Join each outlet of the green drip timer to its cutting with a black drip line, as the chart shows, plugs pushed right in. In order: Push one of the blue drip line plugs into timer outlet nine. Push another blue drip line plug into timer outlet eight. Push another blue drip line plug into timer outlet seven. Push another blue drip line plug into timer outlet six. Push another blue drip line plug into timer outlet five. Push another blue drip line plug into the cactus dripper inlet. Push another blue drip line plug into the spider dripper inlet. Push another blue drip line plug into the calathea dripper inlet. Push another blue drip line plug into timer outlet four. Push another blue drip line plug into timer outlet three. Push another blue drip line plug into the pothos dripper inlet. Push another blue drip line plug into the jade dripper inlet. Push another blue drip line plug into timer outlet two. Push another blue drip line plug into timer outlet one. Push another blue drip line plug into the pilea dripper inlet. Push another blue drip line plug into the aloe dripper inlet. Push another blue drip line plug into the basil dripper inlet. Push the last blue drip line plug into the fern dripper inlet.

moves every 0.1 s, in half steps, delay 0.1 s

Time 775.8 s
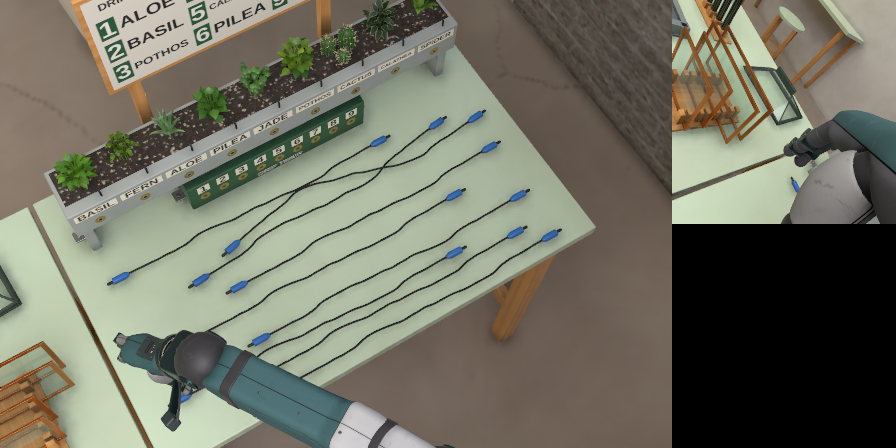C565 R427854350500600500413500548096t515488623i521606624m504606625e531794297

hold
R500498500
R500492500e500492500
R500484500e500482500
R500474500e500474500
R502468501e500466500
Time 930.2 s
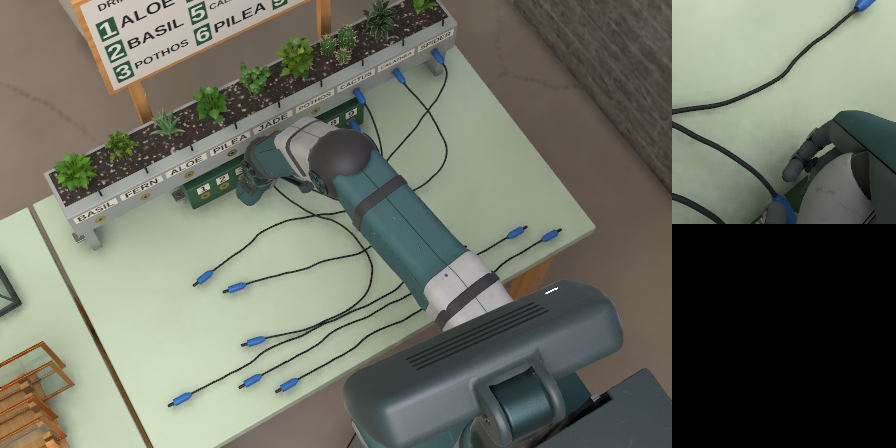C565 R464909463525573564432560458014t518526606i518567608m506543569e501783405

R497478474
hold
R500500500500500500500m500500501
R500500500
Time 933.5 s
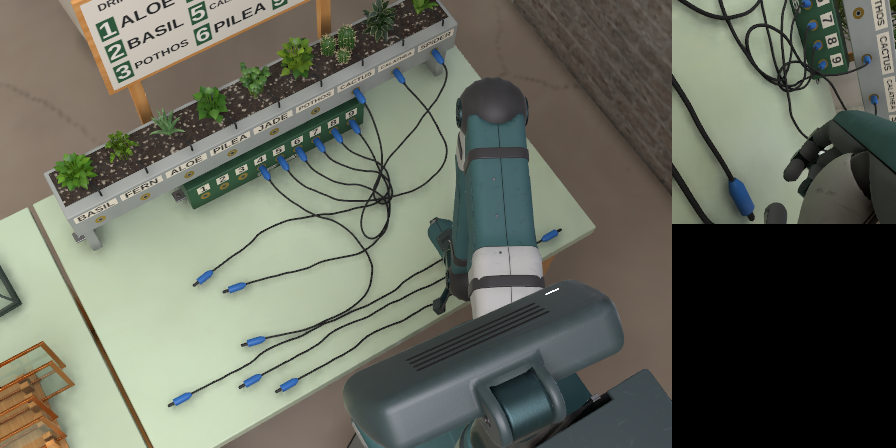C565 R556911429539588528445498584013t517527606i517567608m506543574e553780423

R500542500
R498522499
hold
hold
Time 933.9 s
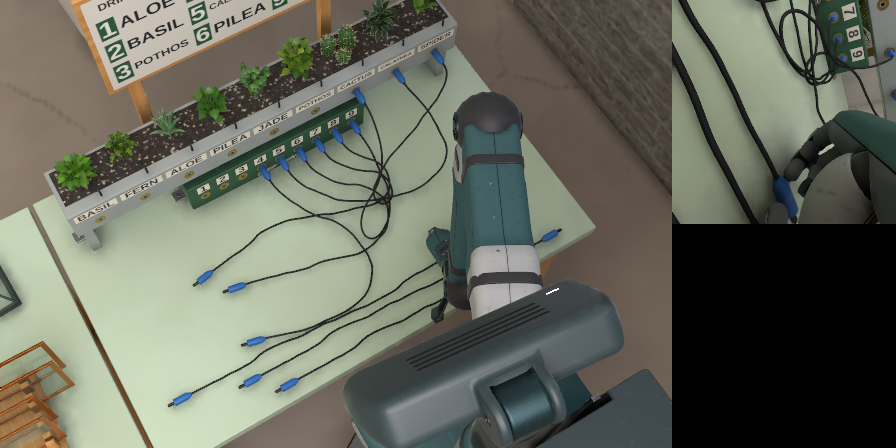C565 R556920429539588528445498584013t517527606i517567607m506543574e553790424

hold
Rt501505501i500496501
hold
Ri500495500
Ri501495500
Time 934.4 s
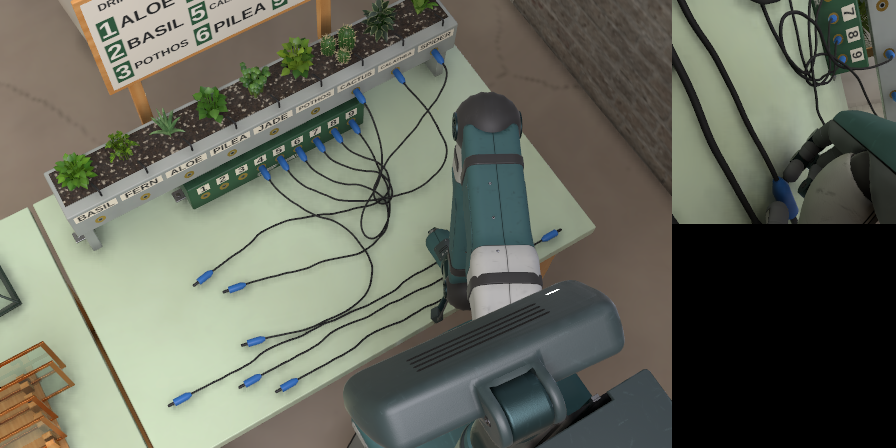C565 R555920429539588528445498584009t517530607i517565608m506543574e553790424

R503504499i501495500
Rt501498500i501495500
Rt501496500i501495501
hold
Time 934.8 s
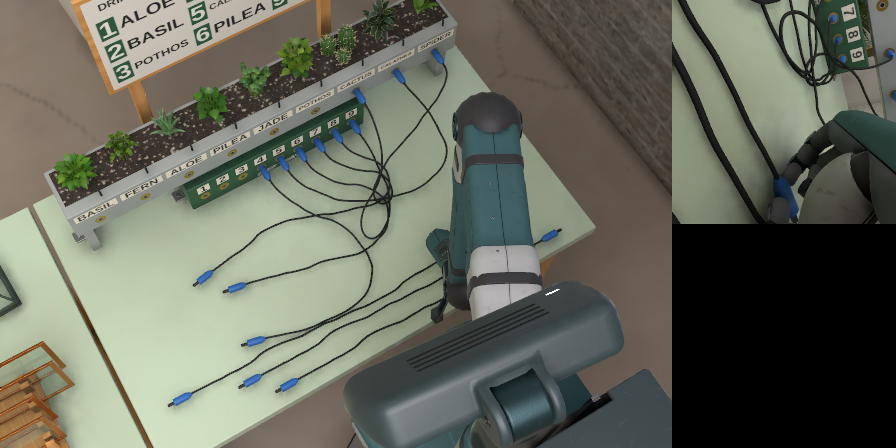C565 R556920429539588528445498584005t517532606i518560607m506543574e553790424

Ri500496501
Ri500496500
Ri500496500
Ri500496500
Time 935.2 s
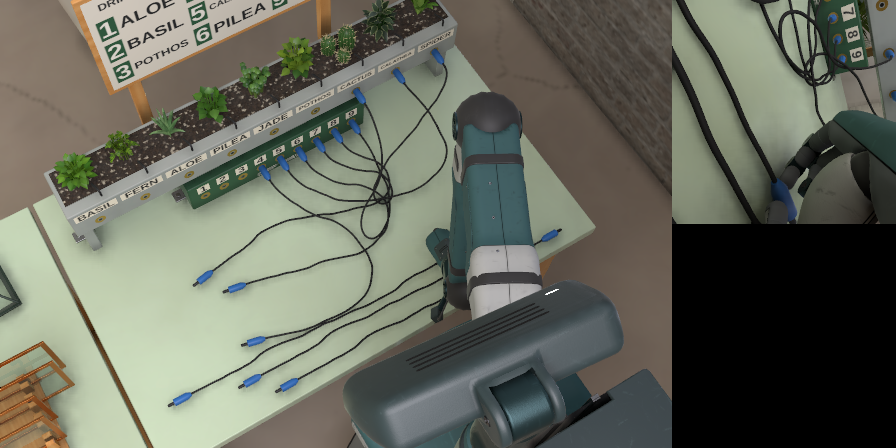C565 R556920429539588528445498584006t517528606i519556607m506543574e553790424

Rt500503499i500498499
Rt501511496i502492495m500500497
Rt502518492i503486491
Rt502518491i503484490m500500497
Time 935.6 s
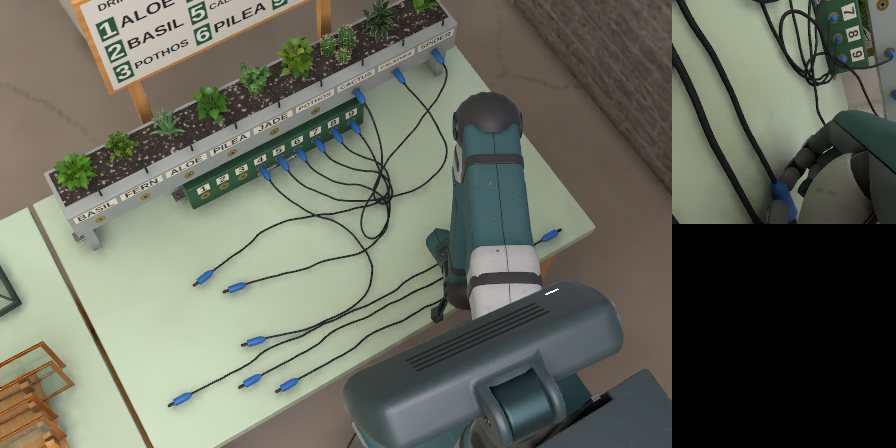C565 R556920429539588528445498584004t517530606i519555607m506543574e553790424

R497490501499498497500t502517490i503482489m500500497
R496468503497494496500t502517490m500500497
R489436504495488491500t502515491i503483489m500500497
R480412504490478484500t501510494i502487492m500500497
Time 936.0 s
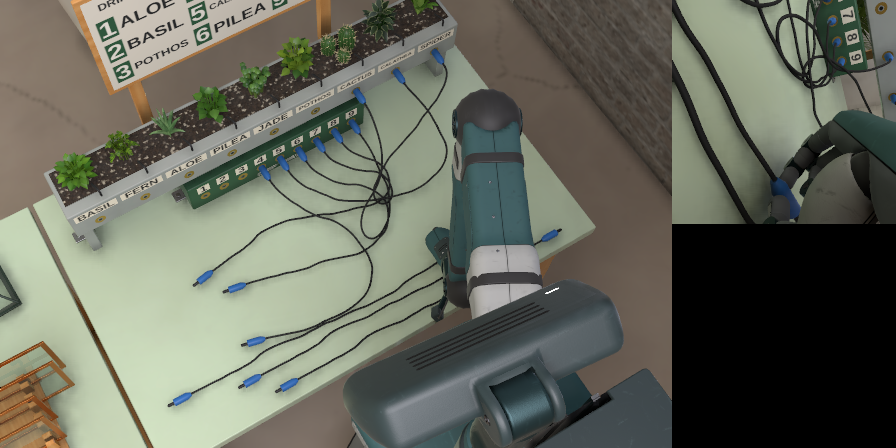C565 R555917429540587528444499583001t517533606i519556608m506543570e552786424

R472402507486466478500t501506497i502490495m500500497
R464404510484458473500t501508496i501489494m500500497
R452416513482452472500t502510494i501487492m500500497
R442432515482448472500t502512493i502485491
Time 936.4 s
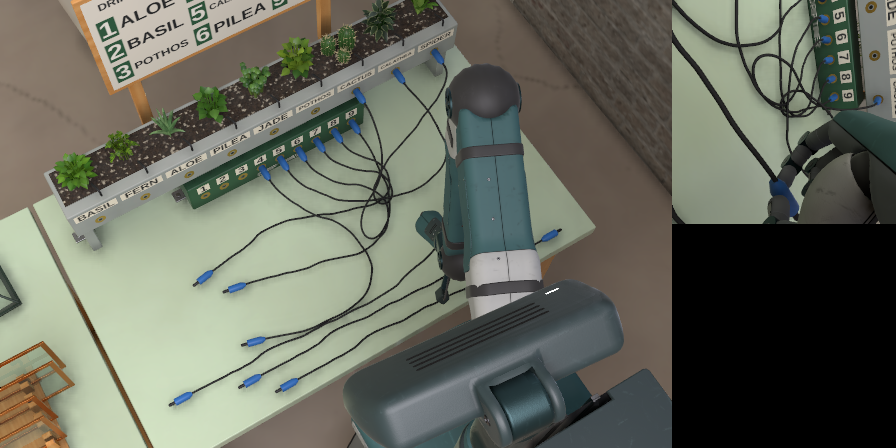C565 R550898431546584530428515568001t517533607i520556609m506543566e547761417

R430450518483446474500t502514491i504484489m500501498
R417466521487446476500t501515490i504482488
R405480524488444479500t501516490i504482487m500501499
R395492526488444479500
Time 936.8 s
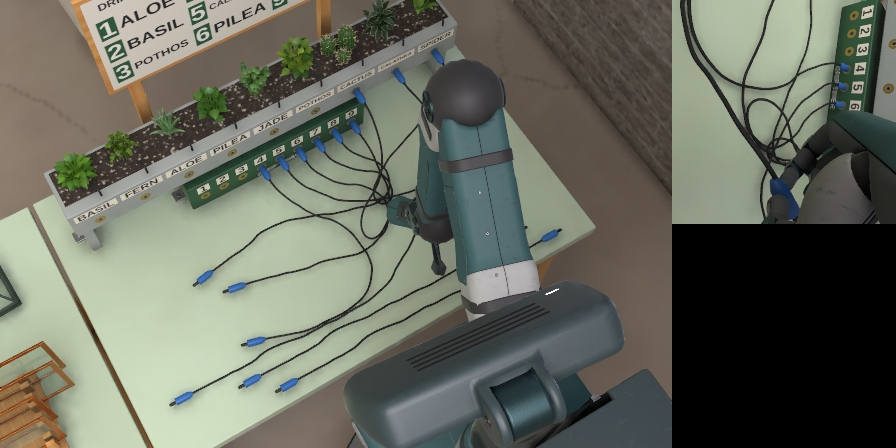C565 R536886435548578540413537533002t518534606i518556609m507544563e537744406

R386502526490446480500
R382514524492448483500
R381526519493452486500
R380534516494458488500
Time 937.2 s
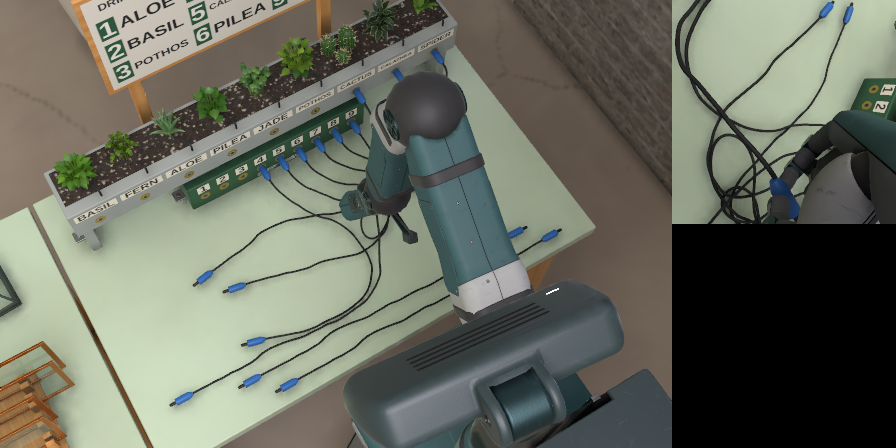C565 R511887442540574553415552491002t518534606i519556608m506545563e521747401

R381544513495464491500
R383552509497468492500
R387558506498472495500
R387562506499474497500
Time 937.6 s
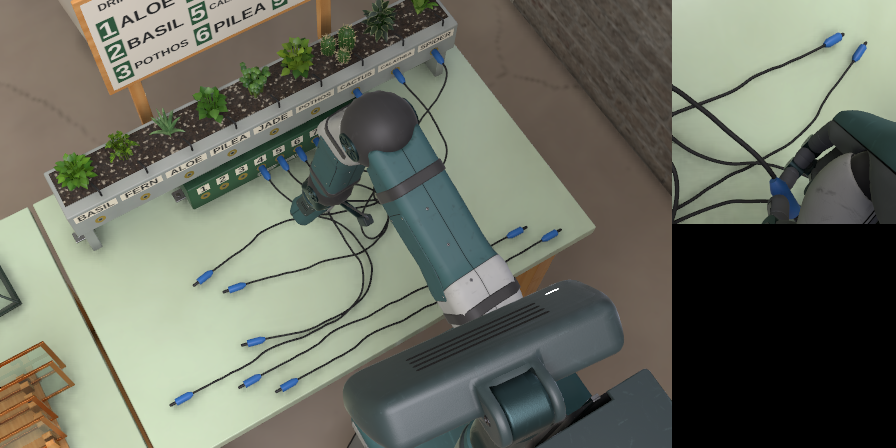C565 R487897446530574560425557468002t518534606i519556608m506545563e507760401

R389564510501478498500
R392562518501482498500
R410550531501488498500
R437528545
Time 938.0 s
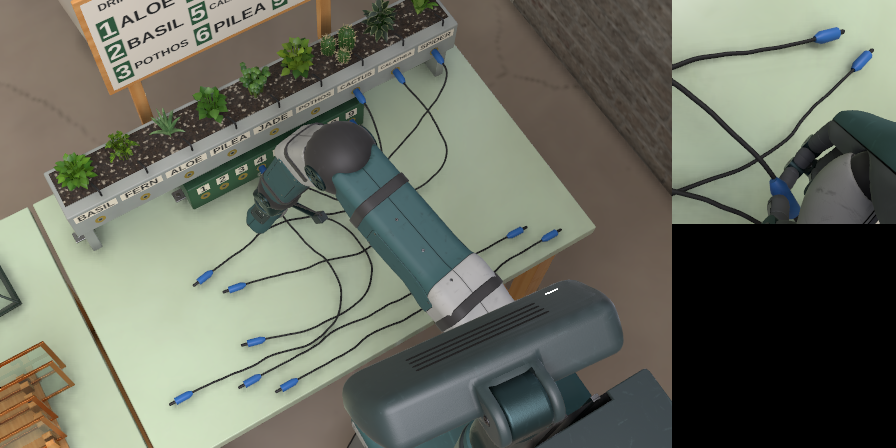C565 R464910450523574564432559457002t518534606i519556608m506545563e498778400

R461510546
R479502530
R490500513
R496500505t501514491i503483488
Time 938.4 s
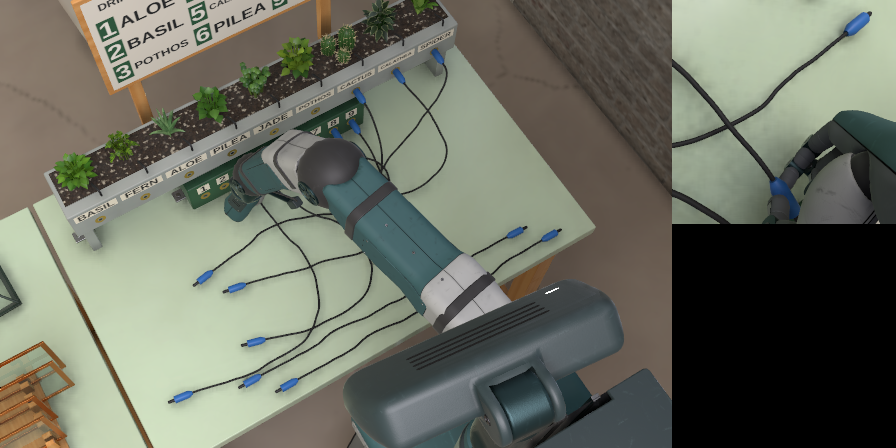C565 R457912458523574564432559456002t518534606i519556608m506545563e497784401

Rt501510494i503486492m500501499
Rt500506496i501490494
hold
R500498500498502499500i502490494
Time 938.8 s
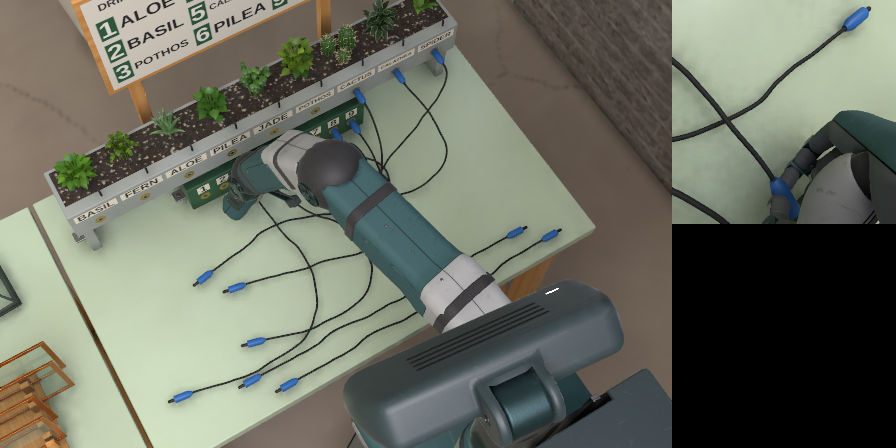C565 R457912458522573564432559456002t518534606i518556609m506545562e497784401

R498498504494502495500
R497500507489504490500
R496500509487504490500
R494500508485504489500
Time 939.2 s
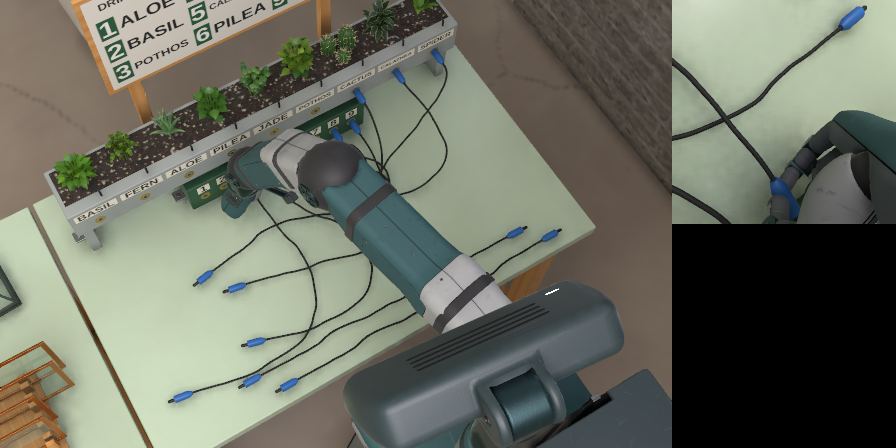C565 R456912459526575561433559455002t518534606i518556609m506546562e497786401

R493500510
R493502510497502496500
R493500514
R494500513500500500500
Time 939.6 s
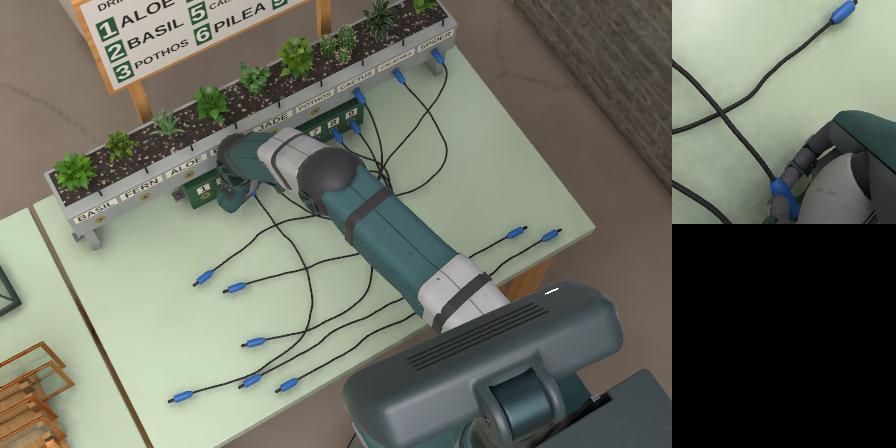C565 R455912461531577555436560452002t518534606i518556609m506546562e497791402

R496498509
Ri502489493m500499501
Rt500508495i503487492
R500500504t500510494i503485491
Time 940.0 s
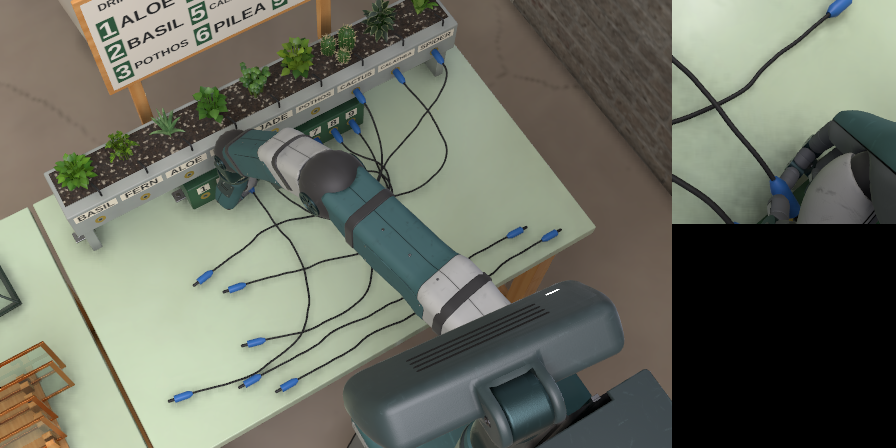C565 R454912462531577555436560452002t518534606i518556608m506545562e497793402

Rt501513492i504483489
R496498509t501515491i504482488
R493498514i504481487
R490500517
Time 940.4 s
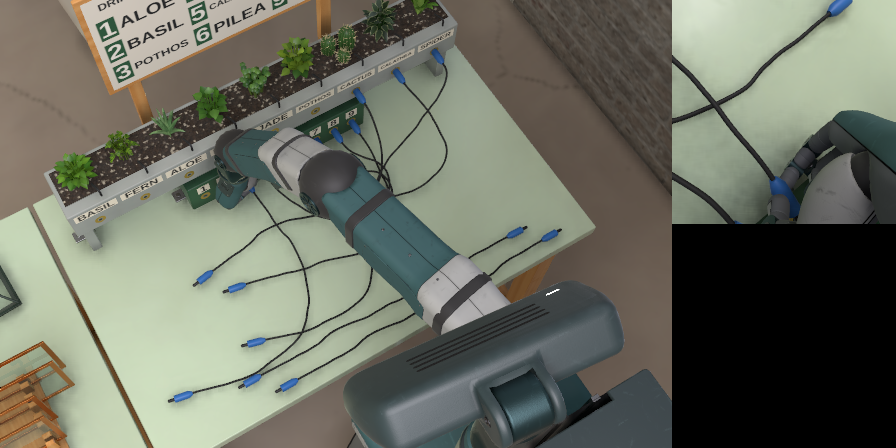C565 R454912462531577555436560452002t518534606i519556608m507545563e497794402

R490500517
R491496518
R494492522
R494496517
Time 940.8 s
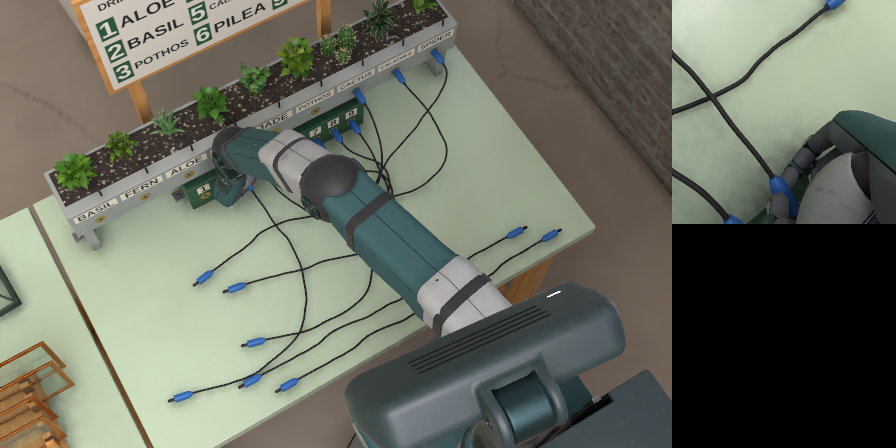C565 R453913464531577555436560452001t519534606i519556608m507545563e498797402

R490498513
R494498508
R498496504
R501496503
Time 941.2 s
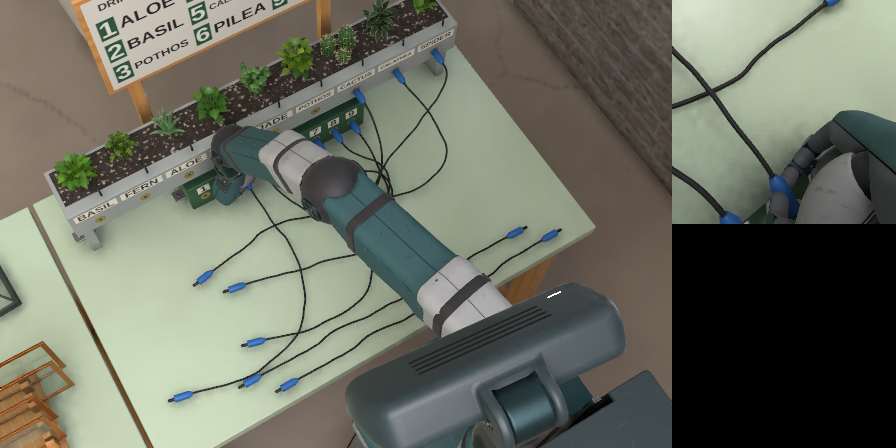C565 R453913464531577555436560452001t519534605i519556608m507545563e498797402

hold
hold
Rt501512493i503485491
R498498504t500505498i501494497
R499498502t500499500i500501500
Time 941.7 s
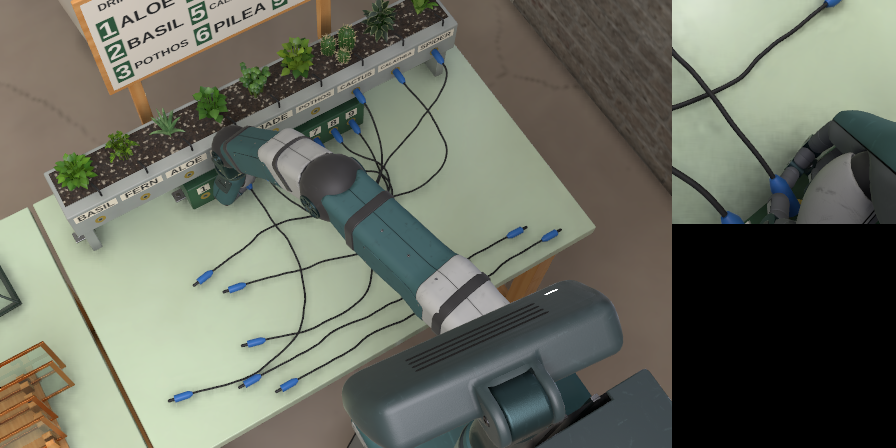C565 R453913464531577555436560452001t519534606i519556608m507545563e498796402

R499498497t500496501i500502500
R499488484500508504500t500494501i500504499
R494474466500520509500t499491501i499510499m500499505
R488454441501534516500m500500506
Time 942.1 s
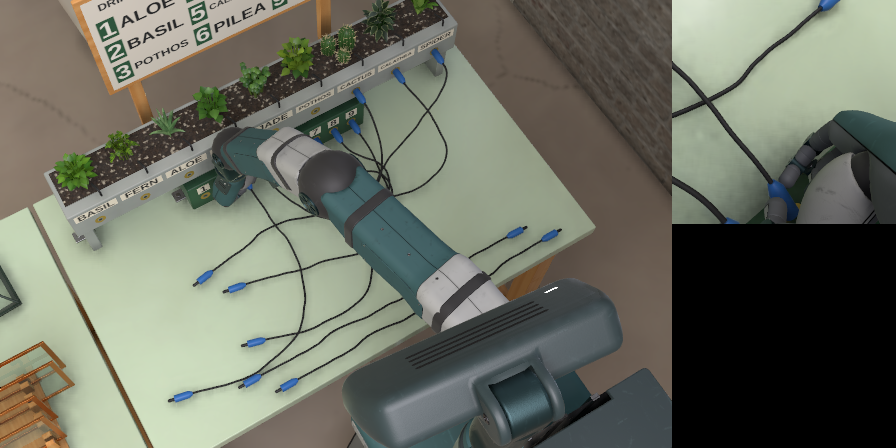C565 R453910461532578553431558457010t519528607i518562608m507544564e497790401

R483446419501546522500t499498500i499506500m500500506
R482442407498554528500i499501500m500500506
R481444400494556531500i500499500m500499505
R481446400492556531500t500501500m500499504
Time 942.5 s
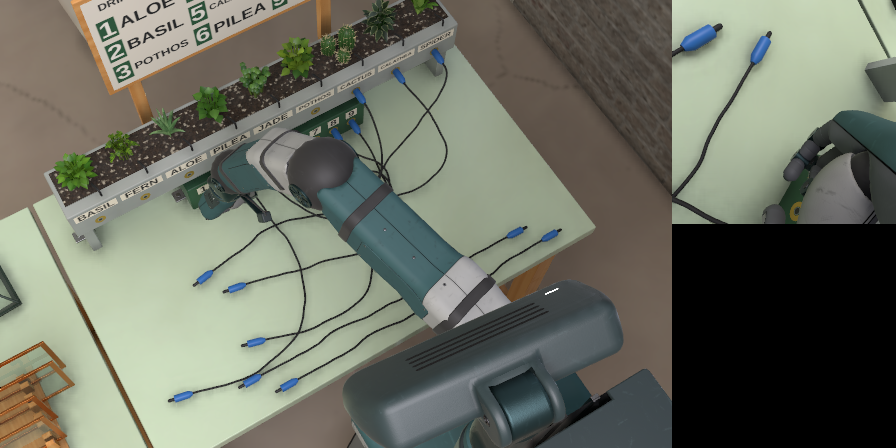C565 R449899442534585541410542486015t518526607i517567608m506544572e494769394

R482452398488554534500
R483460399487554536500m500500501
R484468397485552537500
R483478395480550537500
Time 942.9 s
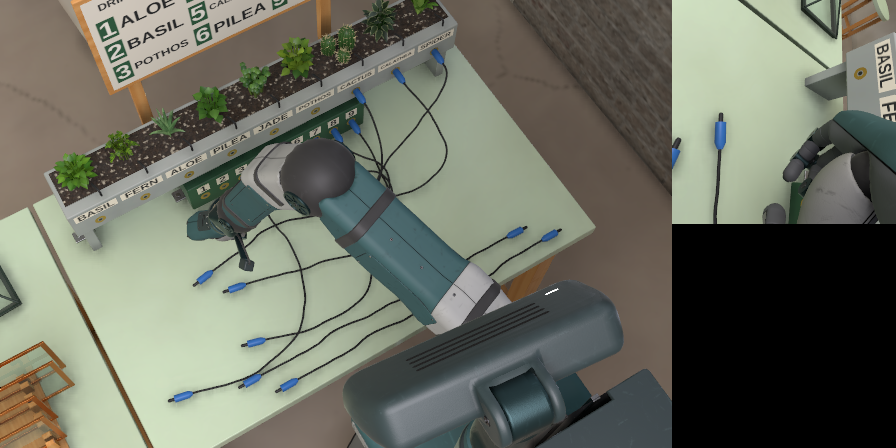C565 R445891423524594524404521517014t518526607i517567608m506543574e494758386

R484490393478546538500
R485506391475544539500
R487518392470544541500
R488532390466540539500
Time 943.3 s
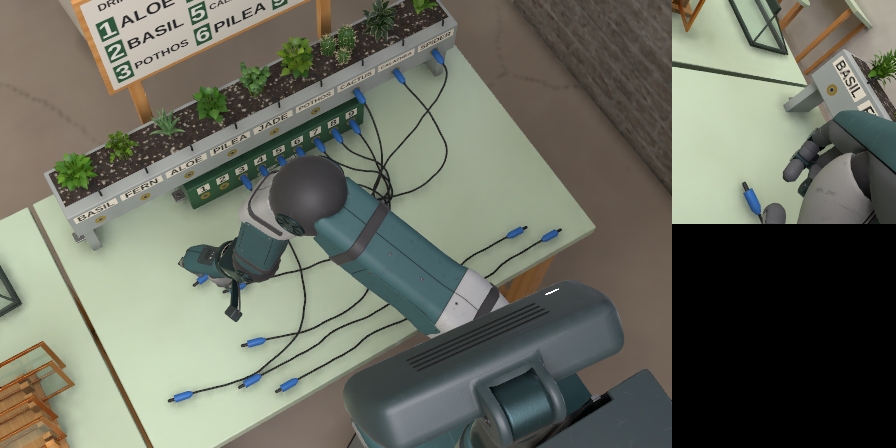C565 R441890400501600503411499546014t518526607i517567608m506543574e491752377

R488544390464536538500
R487556392462532539500
R486564398460530538500
R486568412461526535500
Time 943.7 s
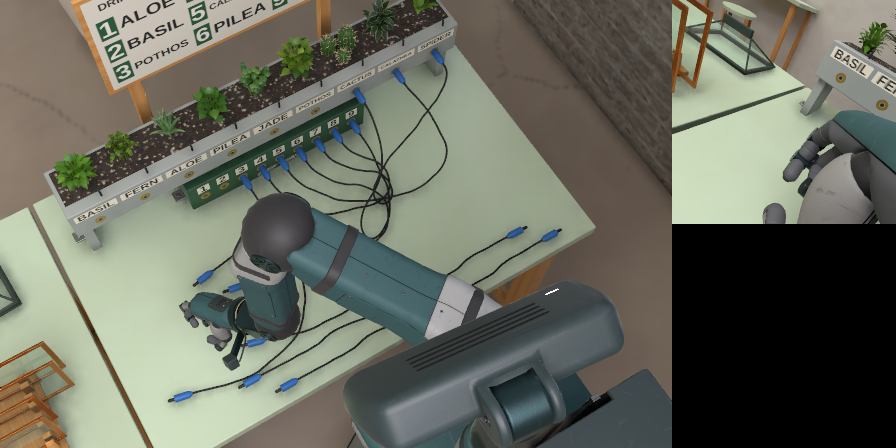C565 R437901375467592478430492571014t518526607i517567608m506543574e479768367

R488568428464522529500
R491564449469518523500
R492554470476514518500
R495532487487508509500
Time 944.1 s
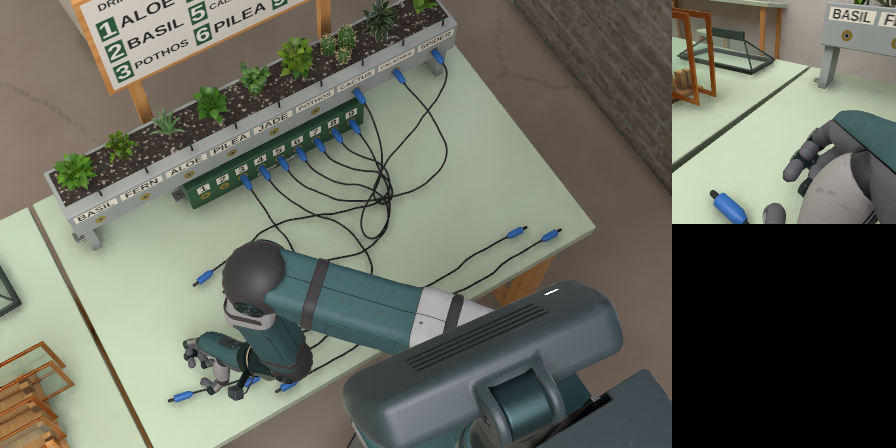C565 R434912364450579466441497581014t518526607i517567608m506543574e473784362

hold
hold
hold
hold
R481508480500494500500
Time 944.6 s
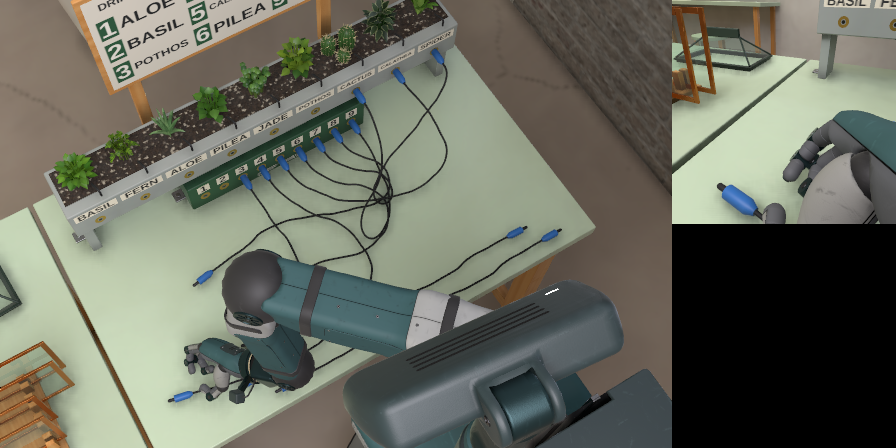C565 R433915363447577464443498582014t518526607i517567608m506543574e473789361

R462516462500490500500
R465524466500492500500
R482528483500496500500
R495518496
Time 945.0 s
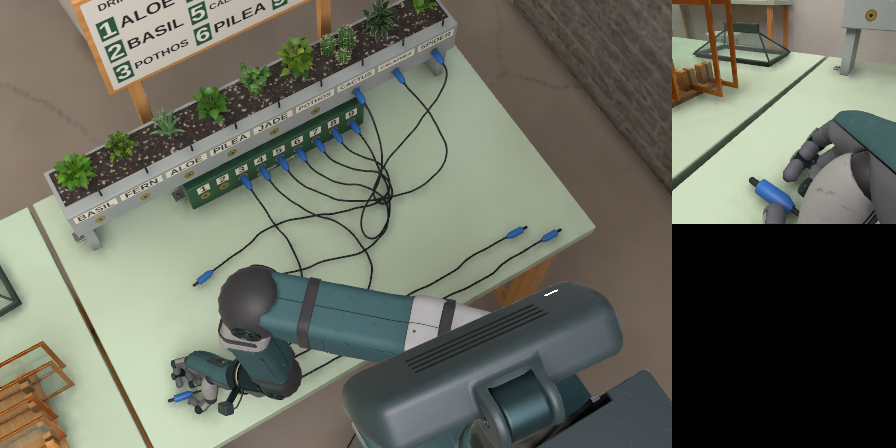C565 R427919357449577461439498579014t518526607i517567608m506543574e471792357

R500506500
Rt499500500
R500502500500500500500t498500500
Rt499505500i500495500
hold
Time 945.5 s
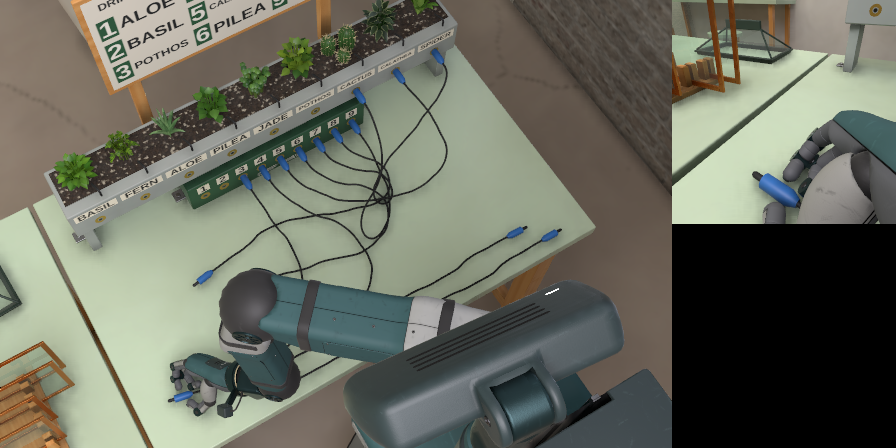C565 R427920356449577461438498579013t518527606i518566608m506543574e471794356

R500502500i500495500
Ri500495500
Rt499502500i500495500
Ri500495500
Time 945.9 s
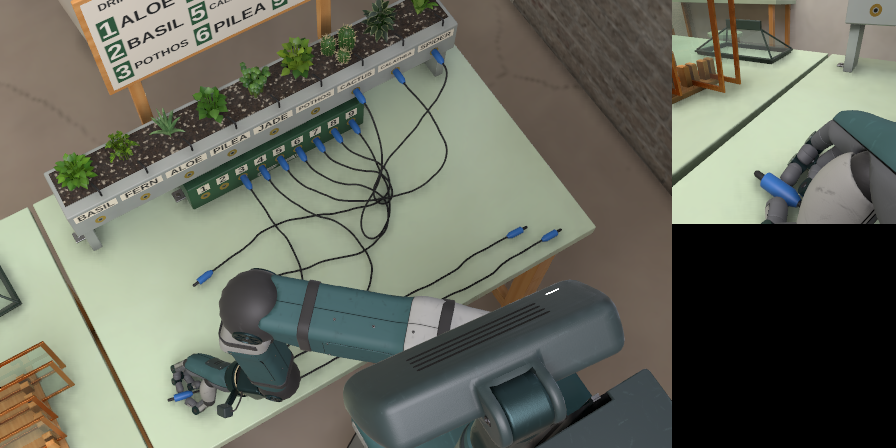C565 R427920356449577461438498579006t518531606i518561608m507543574e471794356

Rt499501499i500497499
Rt500508496i502492495m500500498
Rt501515492i503486491m500500497
Rt501516491i503485490m500500497
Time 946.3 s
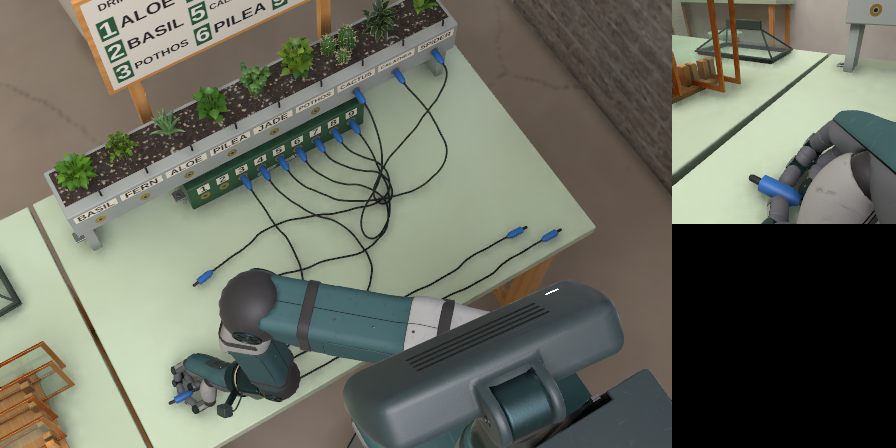C565 R427920356449577461438498579002t518534605i519557607m507543572e471795356

R501496503t502515493i503485491m500500497
R502474505498502499500t501511496i502488494m500500497
R505444509494506499500t501506498i501492496m500500497
R510414520484516497500i501491496m500500497
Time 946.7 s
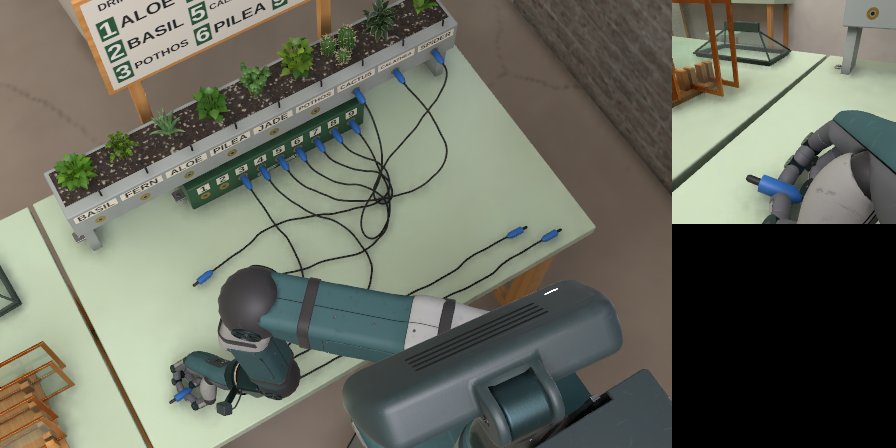C565 R428915357448576461440500580001t517535605i521558608m507543569e472789357

R518394533473528492500t501508497i499490495m500500497
R525392550468538489500t501510496i501489494m500500497
R534400565465544490500t502511494i503487492m500500497
R543422582465550490500t502513493i503486491
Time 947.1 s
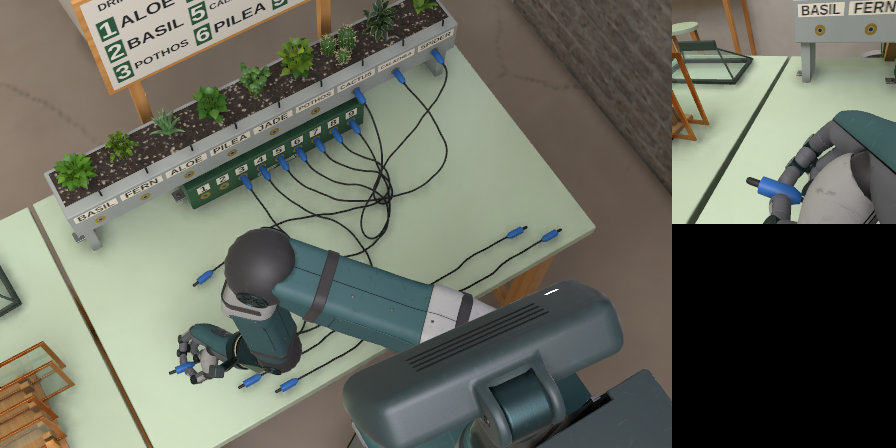C565 R433893367442570459462522590001t517535605i518557608m507544565e478764363

R551444597467554491500t502515492i503484490m500501498
R558466607470554493500t502516491i504483488
R562482613476554495500m500501499
R564492618479552497500
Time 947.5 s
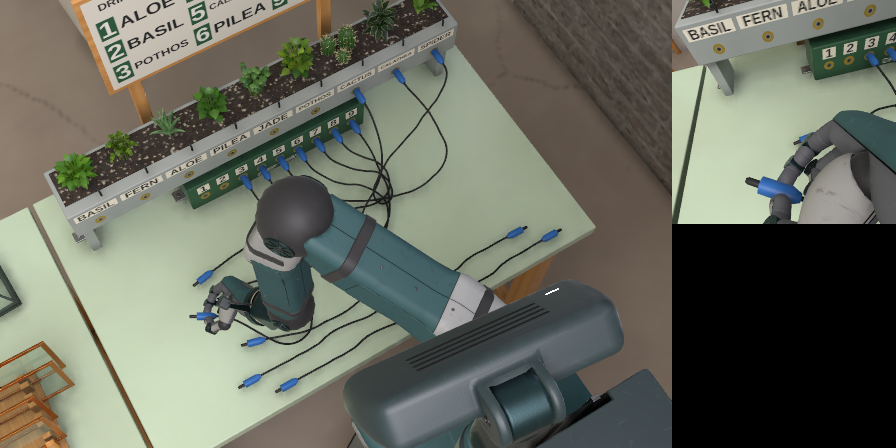C565 R443884388431565469499542591001t517535605i519557608m507545563e489752374

R567500620481552498500
R567502620483550499500
R571504617485548499500
R573504616487544498500
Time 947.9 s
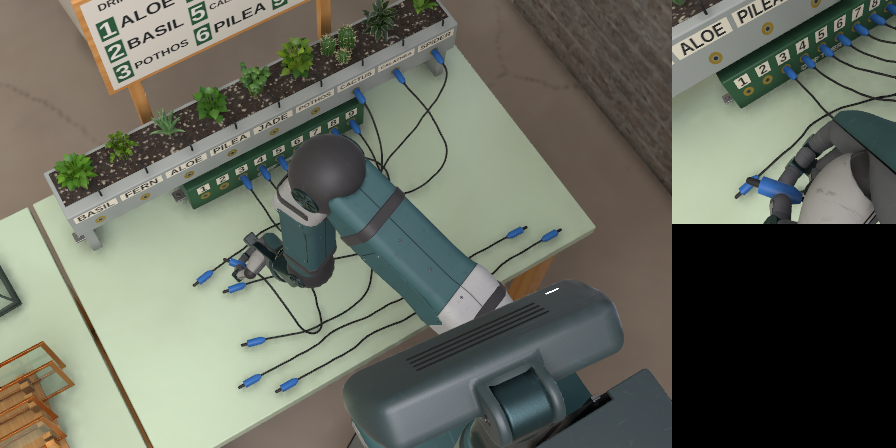C565 R455884409424563485527553581001t517535605i518557608m507545563e496751384

R574506615489542499500
R579506615493540501500
R581508614495538502500
R582508612496536500500
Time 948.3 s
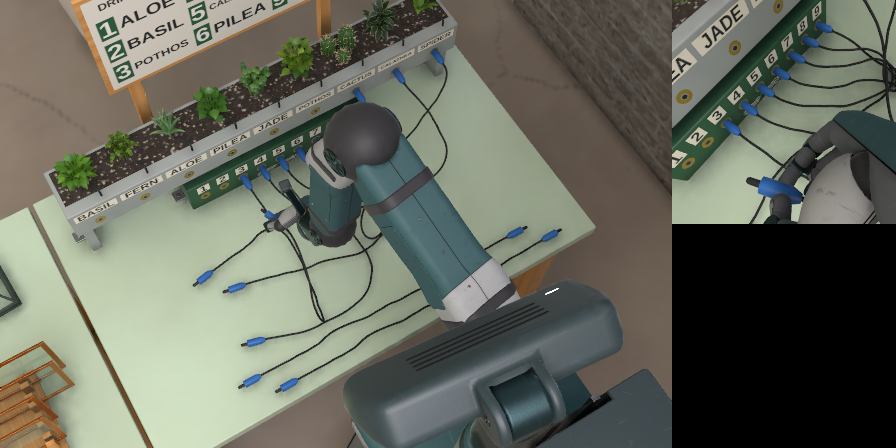C565 R472885435421562505550559564001t517535605i518557608m507545563e510751398

R580508611496534500500
R581510609496532500500
R579510608497530501500
R573512612497526501500
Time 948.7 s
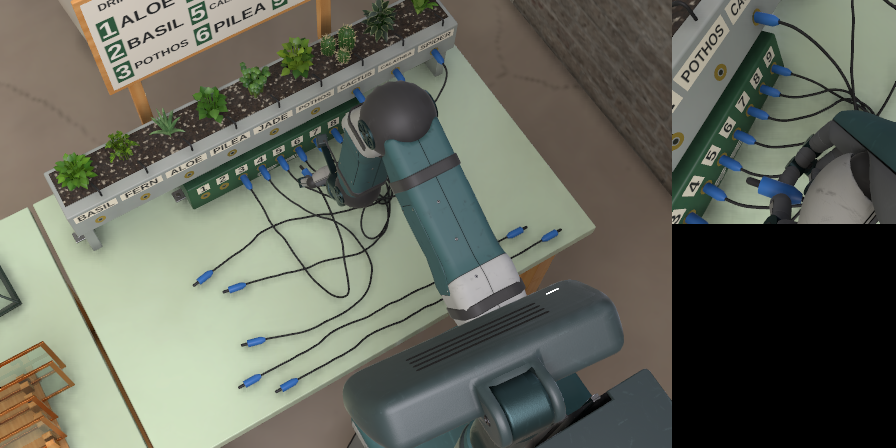C565 R486887455424562519562561550001t517535605i518557608m507545563e518754405

R560514612497522501500
R525512596500514500500
R492510574500504500500
R482506547
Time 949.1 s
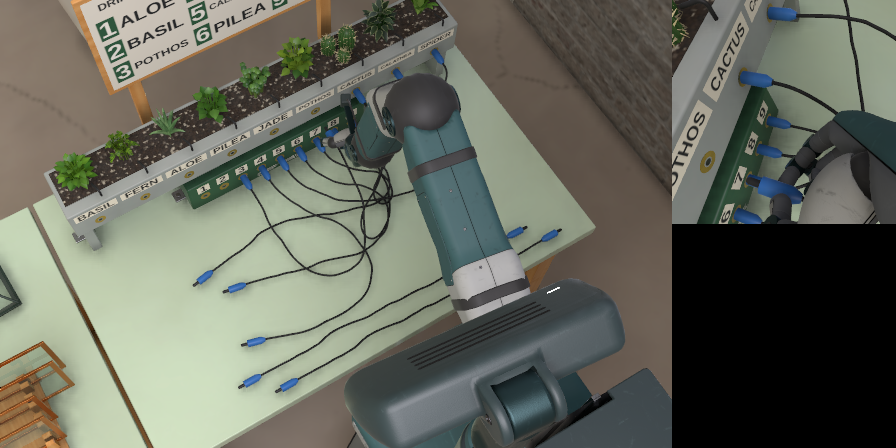C565 R493890478426561528567562541001t517535605i518557608m507545563e526762413

R490502526
R498500510t502515492i503484489
Rt502511495i503488493m500501499
Rt501506497i501491495
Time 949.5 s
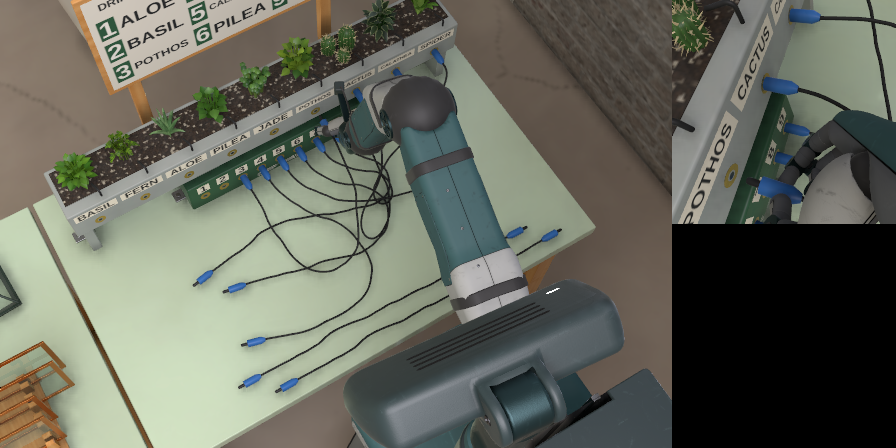C565 R491890481426562528567562541001t517535605i519557608m507545563e526764413

hold
hold
R497498507490504498500i502491495
R491498514480506495500
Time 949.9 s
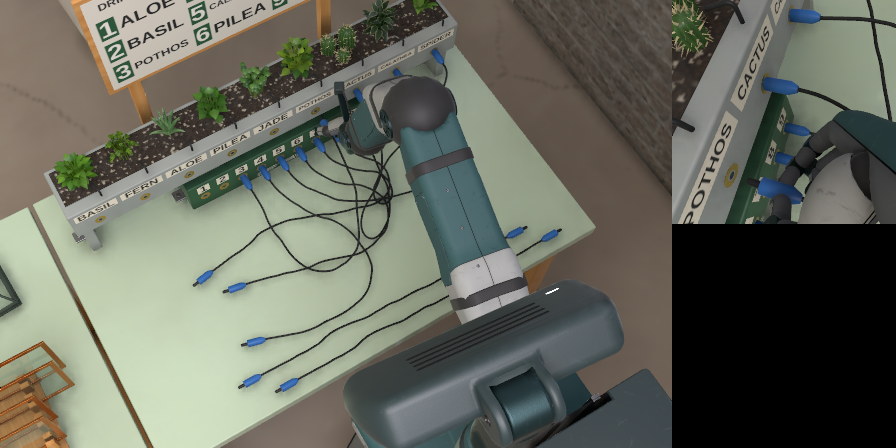C565 R492890481426562528567562540002t517535605i518557608m507546562e526764413

R489498515484504497500t501508496i502490494
R492500512t501507497i502491495
R494500513
R492498512
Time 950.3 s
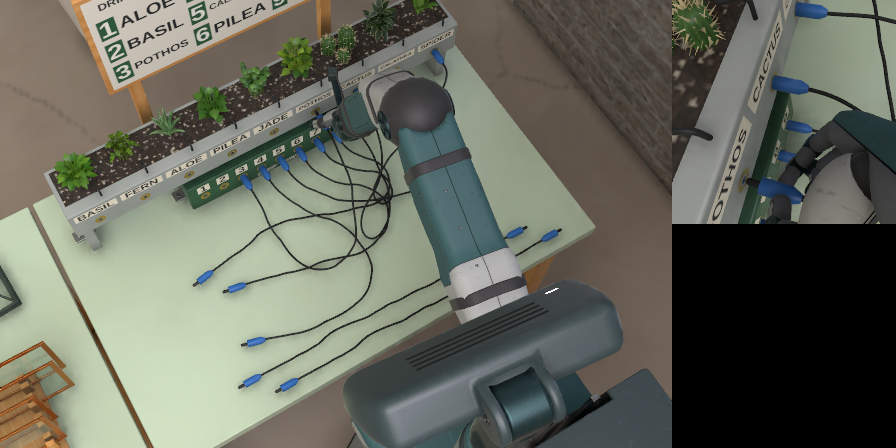C565 R490890484428565524569564533002t517535606i519557608m507546562e525765414

R494498508
Rt502508496i501490494m500499501
Rt502509495i502489493
Rt502511494i502487492
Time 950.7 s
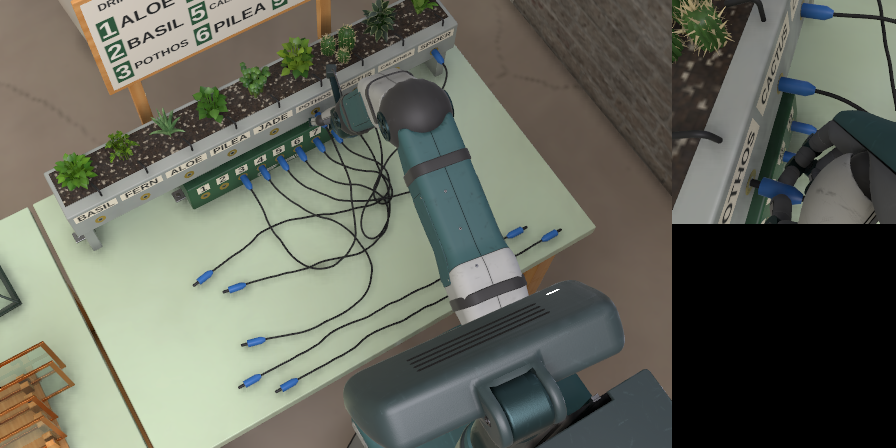C565 R489890485428565524569564533002t517535605i519557608m507545563e525766414

R498500504t503514493i503485491
R493498510t502515492i500483488
R489496515t503516491i500482487
R490498517
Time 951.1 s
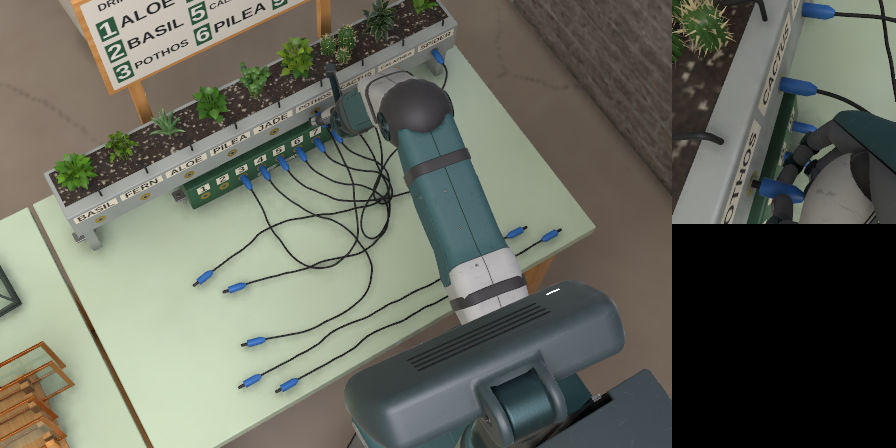C565 R488890486428565524569564533001t516535605i520558608m507545563e525766414

R492498516i503482488
R489496515
R484494515
R487498518
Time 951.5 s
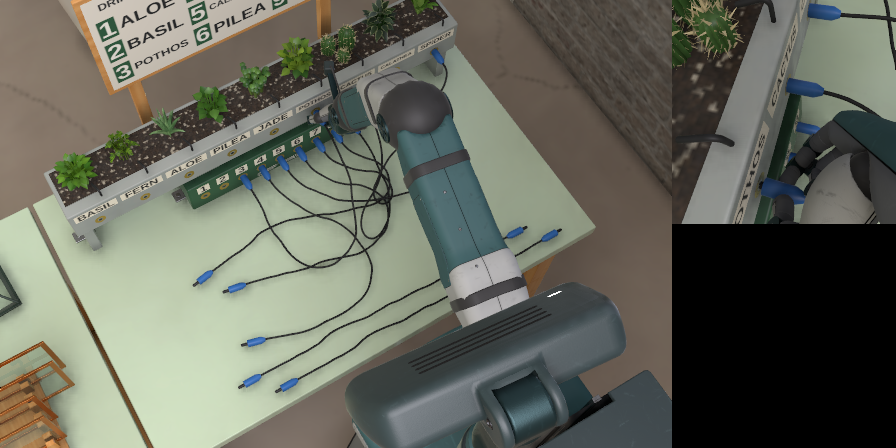C565 R487890487428565524569564532001t515535605i518558608m507545563e524767414

R492500516
R498498508
R499498502
hold
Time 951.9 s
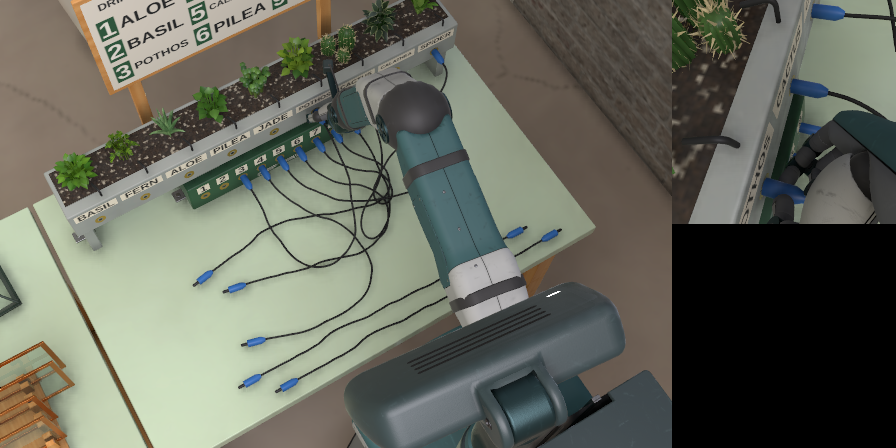C565 R487890487428565524569564533001t515535605i518558608m507545563e524767414

hold
R498498504t504512494i503486492
R499498502500500500500t501504499i501495498
Rt500499500i500501500
R504498497t500497501i500503500
R512488484504494497500t500495500i500504499
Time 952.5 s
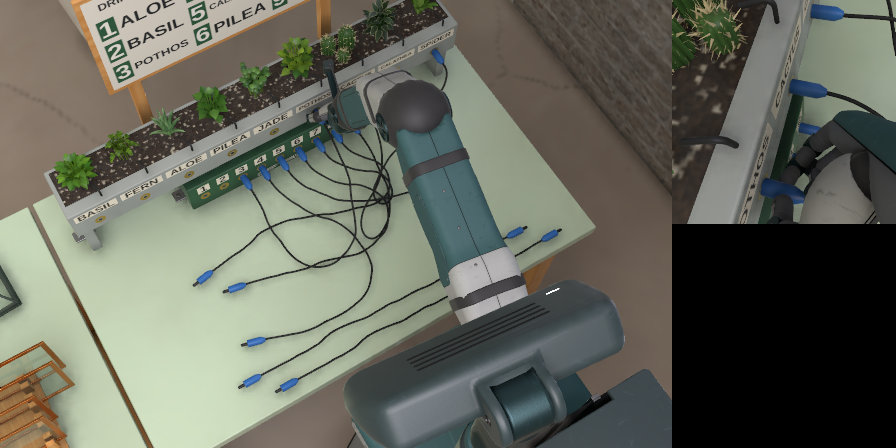C565 R488890487428565524569564533002t515535605i518559609m507545563e524767414

R523476465507486494500t500492501i499509499m500499505
R519468432513472491500t501494501i499508499m500498507
R502472402517460488500t502497501m500498508
R476482387520450485500i500501500m500500506
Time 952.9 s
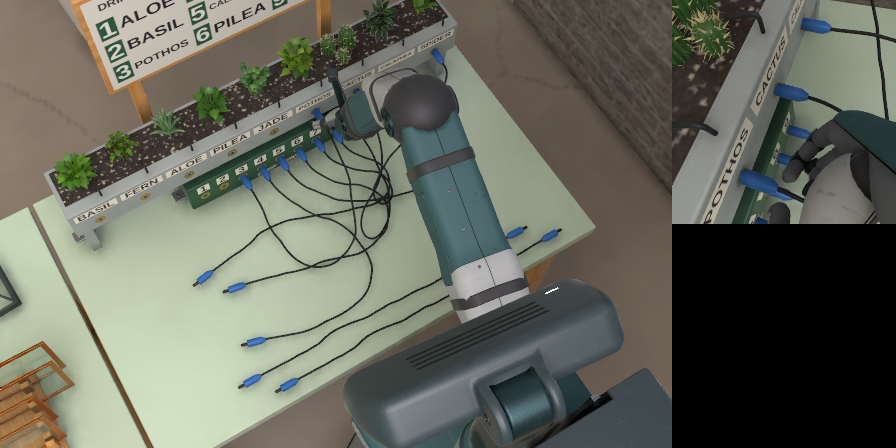C565 R491885477428567518566558547014t516527606i517568607m507543568e526756410

R456492382520444485500i500499500m500501504
R442500384520442485500i500498500
R431508388522440486500m500500502
R419516395525436485500
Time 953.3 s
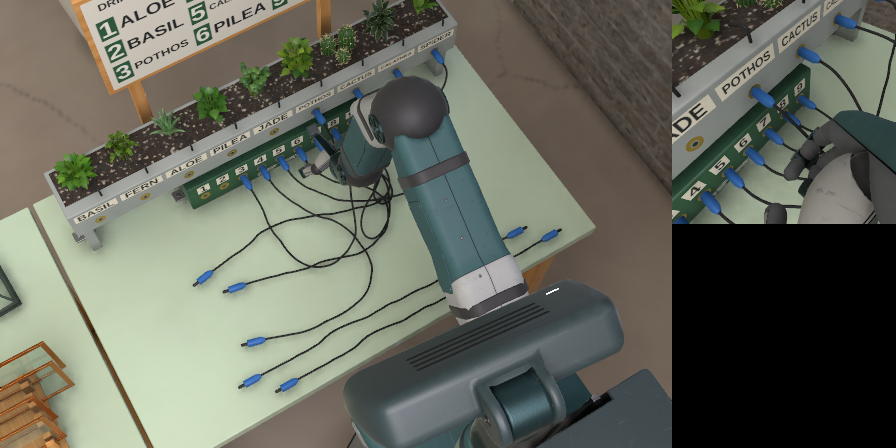C565 R482884452432574501546542578014t517527607i517567607m507544573e518751403

R411524403525436485500
R403534414526438488500
R397544423526438488500
R395554433526442488500
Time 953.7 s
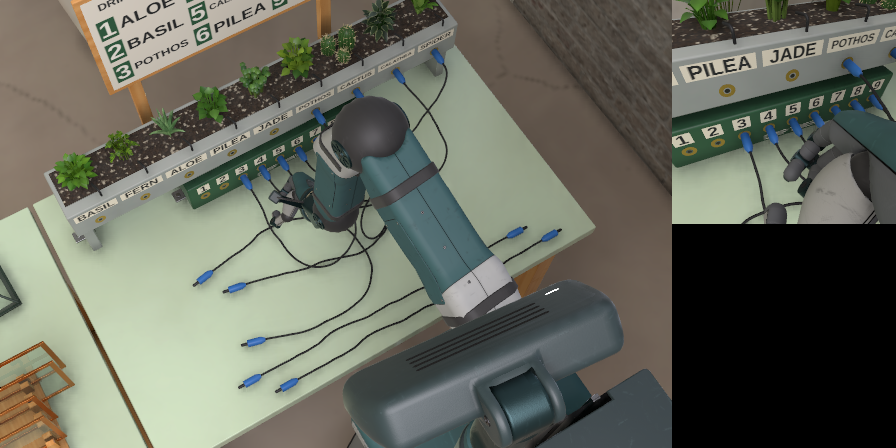C565 R467889435442581488514524596013t517527607i517567607m507543574e508755399

R399558443525446490500
R412562452523454493500
R429564462522462495500
R448566473517472497500
